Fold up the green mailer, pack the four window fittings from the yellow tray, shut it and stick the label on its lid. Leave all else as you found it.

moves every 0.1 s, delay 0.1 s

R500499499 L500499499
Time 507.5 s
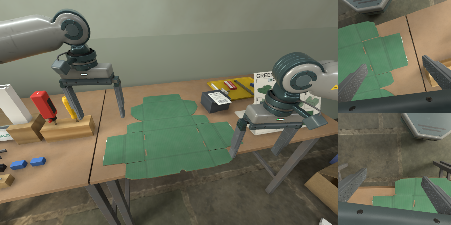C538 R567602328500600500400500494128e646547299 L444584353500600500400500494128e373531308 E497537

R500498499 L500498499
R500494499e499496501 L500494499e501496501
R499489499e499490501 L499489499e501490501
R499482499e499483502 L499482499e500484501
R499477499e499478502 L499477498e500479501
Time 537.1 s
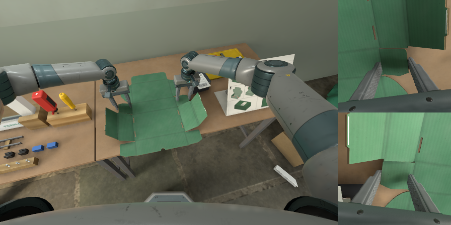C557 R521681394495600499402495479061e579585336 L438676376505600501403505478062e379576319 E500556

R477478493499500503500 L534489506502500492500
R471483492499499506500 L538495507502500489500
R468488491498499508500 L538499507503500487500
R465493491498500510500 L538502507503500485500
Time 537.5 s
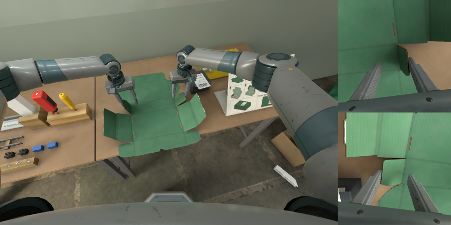C557 R514673393493600499403493479061e578580337 L448672378512599502403512478061e382575322 E500556

R464497490497500512500 L536506506504500485500
R463502490497500514500 L531512506504500486500
R465506491497500515500 L526518505503500488500
R469513492497500514500 L518520503502500492500e509519499
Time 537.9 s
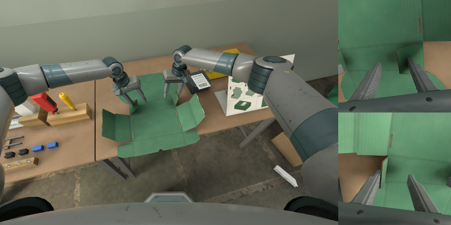C557 R502672390480598496404480479060e576584337 L461674381528596506406529479061e384581321 E500556

R476518494498500512500 L511517501e509512501
R484521495498500509500 L502500499500500501500
R491517497499500504500 L493482497499500505500
R500501498501500499500 L481471494498500510500
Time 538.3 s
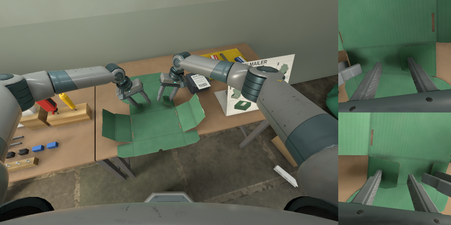C557 R492677388466594492408466479060e573591334 L465679382534594507408535480060e386585321 E500556

R509483500502500494500e501483507 L468469491497500514500
R522470503503500490500 L458476484496500518500
R533468505503500486500 L457485475496500518500
R545476503504500483500 L472493459497500514500e488485496
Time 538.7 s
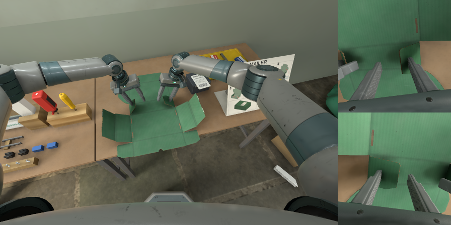C557 R494675388471595494407470479060e574588335 L456670379520598505405521479060e383577321 E500556

R551485495504500482500 L492497446498500508500e486492492
R543493475503500487500 L507499437e486498490
R531497455501500492500 L513499434
R521499440 L515499434499500501500
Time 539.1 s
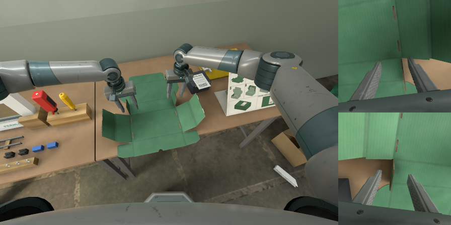C557 R509669387489599499403489478060e582579337 L450669363508600502403508479060e377573318 E500556

R516499435e538499489 L516499434
R515500434e536500488 L515500434
R514500434e532501488 L513501435
R514500433e530503487 L502506438
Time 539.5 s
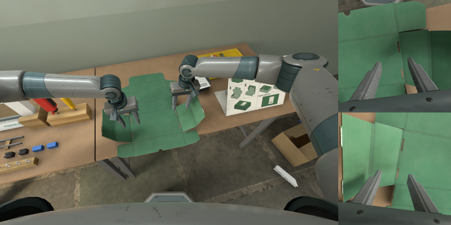C557 R516669367492600499403492478060e596578334 L455669341507600502403508478060e373575315 E500556

R516501434499500499500 L489513443
R524506442 L472521453
R533513452 L463525463e472506468
R544521468 L469519477e479501476
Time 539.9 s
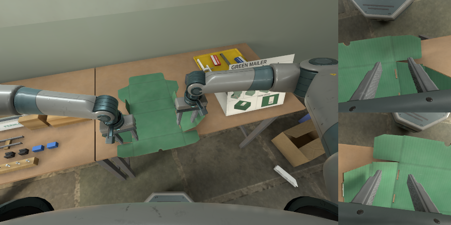C557 R521669345493600500403493478060e606579329 L453673322507600502403508478060e368580309 E500556

R549525482 Le489500487
R538520492 L496502496500500501500
R522511497
hold
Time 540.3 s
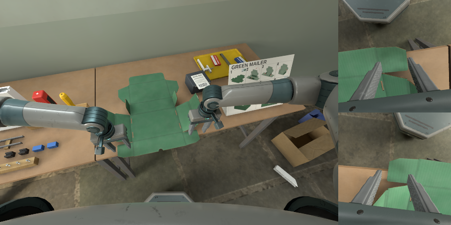C557 R536677337493600499403493478060e619582321 L445678317507600502403507479060e362580302 E500556

hold
hold
hold
R500499499
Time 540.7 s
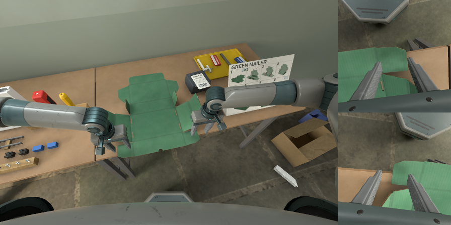C557 R538678337493600499403493478060e621582319 L445678316507600502403507478060e362581302 E500556

R500498499 L501498500
hold
hold
hold
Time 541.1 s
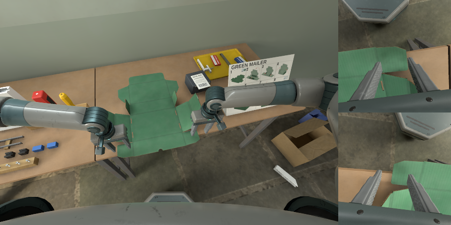C557 R538678337493600498403493478060e620582320 L445677317507600502403507478060e362580302 E500556

R494499497 L494500496
R488502494 L489502493
R485514494500500499500 L491515494
R486526494 L499526497499500501500
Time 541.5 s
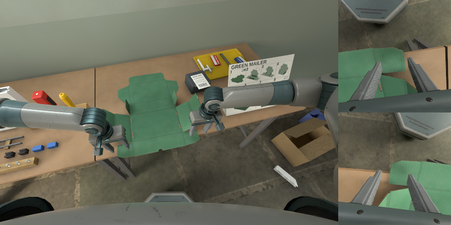C557 R535678336493600499403493478060e619583320 L442678315506600502403507478060e361580301 E500556

R488526496501500498500 L508526500
R488516497 L513516502
R492506498501500500500
R494501498 L508501500501500500500
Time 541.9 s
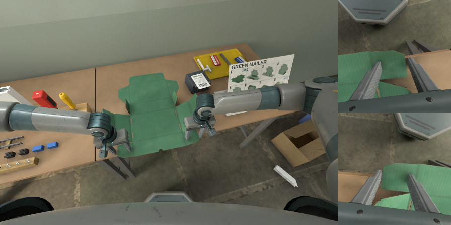C557 R531685335496600499402496478060e613589322 L444685316505600500403505478061e363585302 E500556

R496497498 L505497500
R496491498e499494504 L505491500e501495503
R495483498 L506484500e500490505
R493476497 L508476501
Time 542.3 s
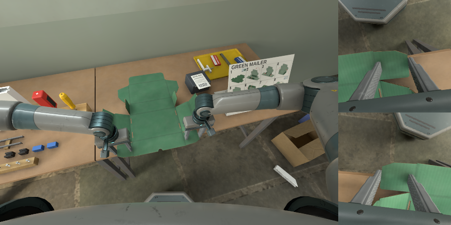C557 R531684335496600499402496478062e612588322 L445684316504600501403504478062e365585303 E500556

R489472496 L512472501
R487472495 L514472502
R495483498 L505483500
R507498500 L494498498
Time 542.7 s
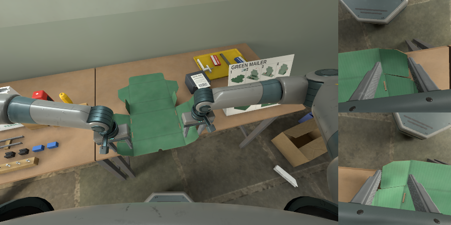C557 R528675335496600500402496479061e612584325 L447676316504600501403504478062e365581306 E500556

R514515502 L486514496
R515523502 L486523495
R509525500 L492525497
R503522500 L498522499
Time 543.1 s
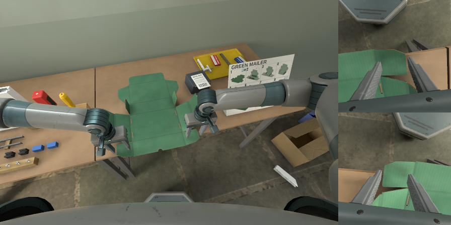C557 R532680335495600499403495478060e614585322 L444680315505600501403505478060e362582302 E500556

R497514499 L504513501
R493505498 L508505501
R492493498e493496506 L509493501e506497509
R493483497 L508483500
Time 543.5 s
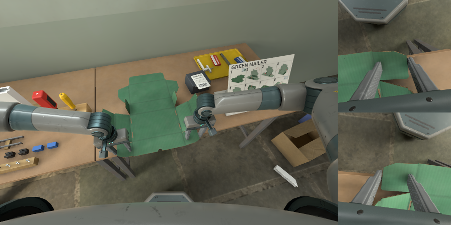C557 R531685335495600499403495478060e614588321 L445685316505600501403505478060e364585302 E500556

R491476497 L509476501
R488474496 L513474502
R483475495 L518475503500500498500
R478478494499500503500 L523478504501500497500
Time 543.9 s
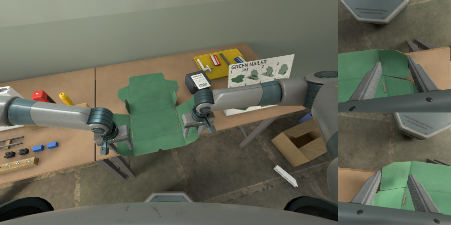C557 R528677335495600499402495478061e612585324 L447678316504600501403504478062e365582305 E500556

R472483493499500506500 L529483506501500494500
R467489491498500509500 L534489507502500492500
R465494491497500511500e492507502 L536494507502500489500e508504506
R464498490497499513500e494510499 L538497507503500487500
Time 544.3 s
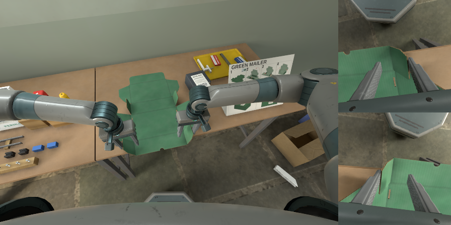C557 R519672332490599498403489479060e609584326 L456672318510599502403510478061e368581308 E500556

R463502491497500514500 L537501507504500486500
R464506491497500515500 L536506507504500485500
R469513492497500514500 L531513506504500486500
R475518493498500513500 L526519505503500487500
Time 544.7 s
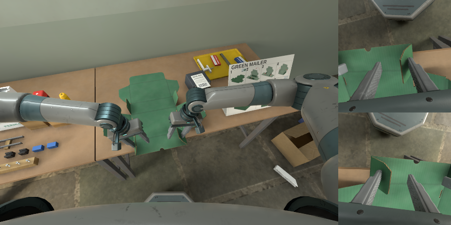C557 R507673330474596494406473479060e607589325 L469673321526596506406526479061e370585309 E500556

R483520495 L518521503
R491517497 L511517501
R500500499500500499500 L501500499500500501500
R509483501501500495500 L492483497499500505500
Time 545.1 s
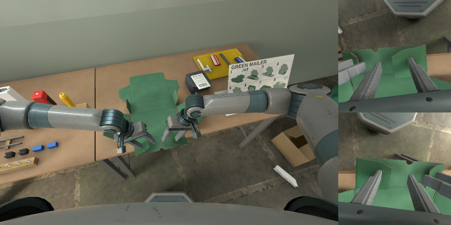C557 R501680328466594493409465479060e606596322 L475680322534594508409535479061e371591306 E500556

R521471504502500490500e500472513 L480471495498500510500e499474512
R532470506504500486500 L469469493497500514500
R540478509507501484500 L456477495495500518500
R543489509511501484500 L450485501494500519500
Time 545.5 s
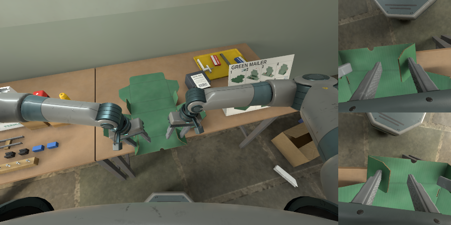C557 R508671330477597495405476479060e606589325 L467671321523597505405524479060e371585309 E500556

R534499509516501489500 L457493520493501515500
R521504506520501494500 L470496540492501509500e505477513
R509506504523501499500 L481498556492500505500e511481517
R503506503524502501500 L486498562492500503500e516485519
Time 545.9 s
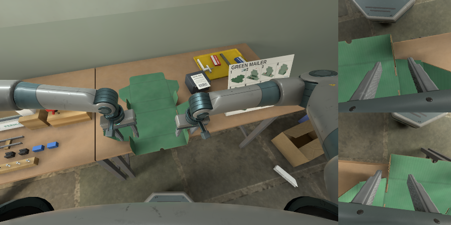C557 R519671333489598514403492477060e609585326 L454669329508600497403507478060e370577312 E500556

R501505503525502502500 L487498562492500502500e520490520
R500504502525501503500 L486498561493500502500
R499504501525501503500e498531485 L487500560493500502500
R499504501525501503500e497531484 L487502558494500502500
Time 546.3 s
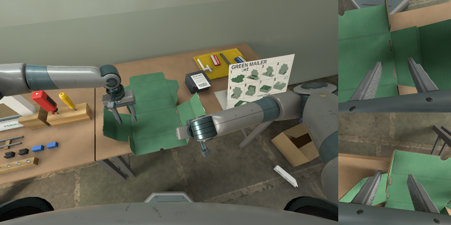C557 R519672334487590542403497477060e609594321 L449668350505599487403502478060e375572318 E500556

R499504501525501503500e495532483 L488508555495500501500
R499503501524501503500e495531483 L488514551495500500500
R499501500517501502500 L489518548496500499500
L490519544496500499500
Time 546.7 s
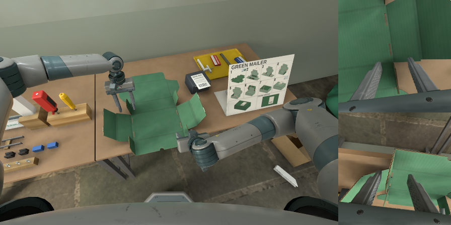C557 R519674335485574565402500478060e608605315 L445672370505598479403500478060e386574325 E500556

L493514530
L496508515
hold
hold
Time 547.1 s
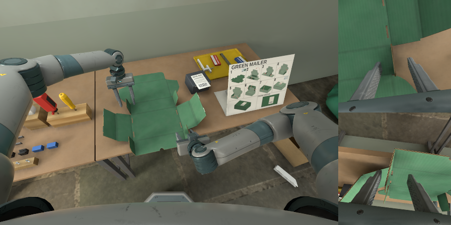C557 R519674335485571569402500478060e607608313 L442676379506597476403501478060e396579328 E500556

hold
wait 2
R501499500
hold
hold
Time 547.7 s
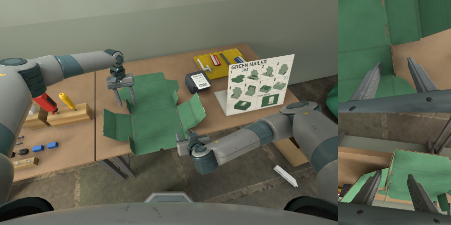C557 R519674335485571569402500478060e607608314 L442677380506597476403500478060e396579329 E500556

hold
R500500499500500500460 L500499499500500500460
R500500499500500500460 L500499499500500500460
R501500499500500500461 L501499499500500500460
L501499499500500500472
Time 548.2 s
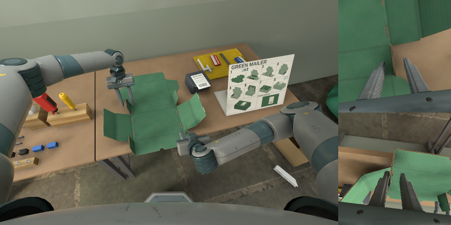C557 R519674335485571569402500478020e607608314 L442677380506597476403500478028e396579329 E500556

hold
hold
R501499500 L500498499501500501500
R504499504496499499500 L503497499505500502500
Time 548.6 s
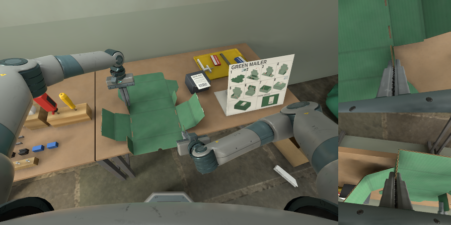C557 R519674335485571569402500478002e607608314 L443677380506597476402500478002e396579329 E500556

R507498509491498498500 L506494499510499503500
R506497512484499496500 L506492497516499504500
R503497511480499495500 L505491494519500505500
R500497510478500495500e495463524 L503491491521500505500e474485489
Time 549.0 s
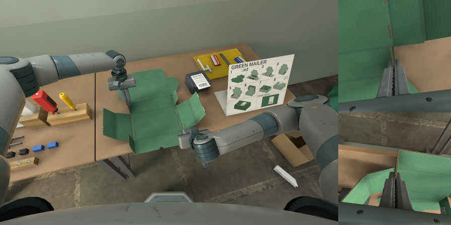C557 R520674338486579560403500477002e610602316 L444675379502599489403499477002e392577328 E500556

R499498509478500495500 L502491489522501504500
R498498510477500495500 L503492488522501504500
R498499510477501495500 L503492488522501505500
R498500511477501494500 L504494487522501505500
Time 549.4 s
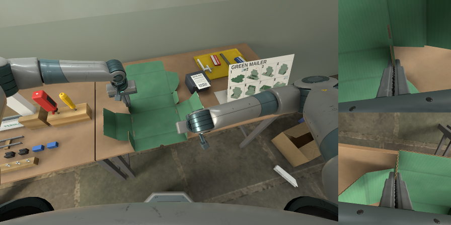C557 R520672342491593536403500476002e608590324 L445672376495599516403499476002e383572324 E500556

R498502511478501495500 L504495487522501505500
R498503511479501495500 L504496486522502504500e494513492
R497504511479501495500 L505497486520502504500
R497506511479501494500e472493514 L506499484514502502500
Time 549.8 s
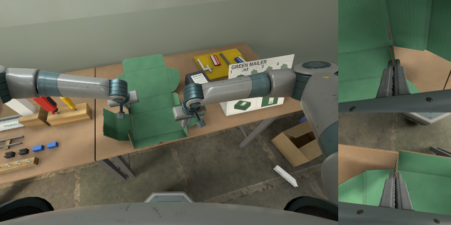C557 R519672345497600509403499476002e603582330 L446671372489590542403499476002e380575321 E500556

R497507511479501494500e468498513 L507502482506501501500
R497509511480501494500e466503511 L508506480499502499500
R497510510481502495500e464509509 L510509478494502498500
R497511510482502495500 L511512477492503497500
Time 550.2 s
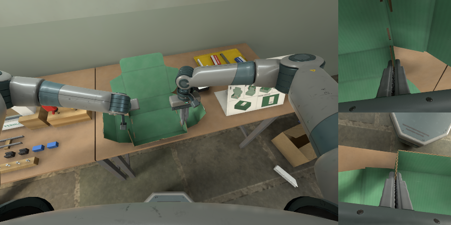C557 R519672348505598480403500475002e594579334 L446671368485585551403499474003e380579319 E500556

R495513510484502496500 L512516476490504497500
R494515511490502498500 L512520476490504496500
R494517511 L511523477489504496500
R495519510 L510525480489504497500
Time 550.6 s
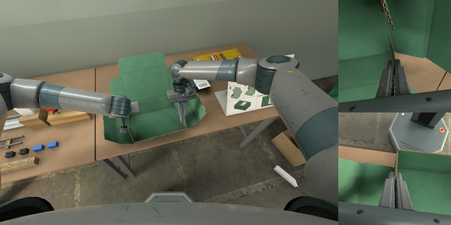C556 R518674352511591460403501475003e580582338 L447673363487587547404500474003e380581319 E500556

R496520509 L509527483489504497500
R497518506 L508527486490504497500e503505500
R497515503 L507526489491503497500
L506521494493503497500
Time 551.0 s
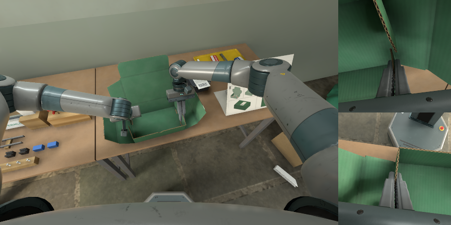C556 R518677356510591460403500475003e576585338 L449678359489590541403499475003e380583319 E500556

R497509499
hold
hold
hold
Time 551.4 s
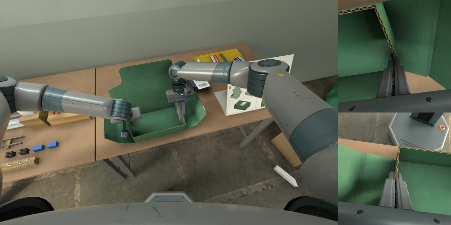C556 R517678356510591461403500476002e575585338 L449680357490592539403500475003e380583319 E500556

R499495497505490503540
R500482497507478505540 L502509499
R502469497510468507540
R504461498510466507535e519467506
